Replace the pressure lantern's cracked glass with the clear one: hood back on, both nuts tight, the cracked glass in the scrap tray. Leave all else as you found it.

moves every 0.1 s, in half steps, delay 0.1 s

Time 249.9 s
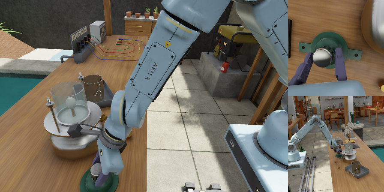C533 R470603318454587483465500594046e534488322

hold
hold
R500500500500500500480
hold
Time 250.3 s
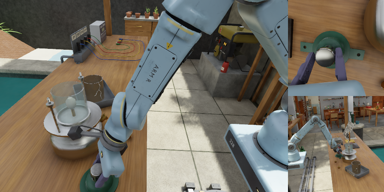C533 R470603317454587483465500594046e534487322

hold
hold
hold
hold
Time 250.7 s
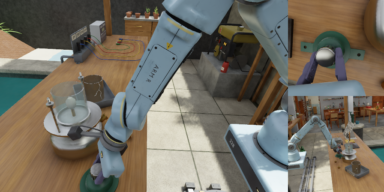C533 R470603317454587483465500594037e534487322

hold
hold
R501476502500502500500
R501452504
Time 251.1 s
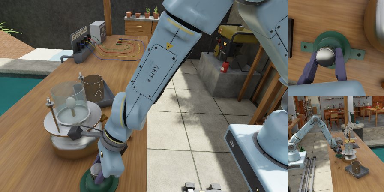C533 R470601317454587483465500594036e535486323

R504450507499504498500e526464563
R506460511e523474566
R504464513500502500500e522478550
R506464513501502502500e525476505
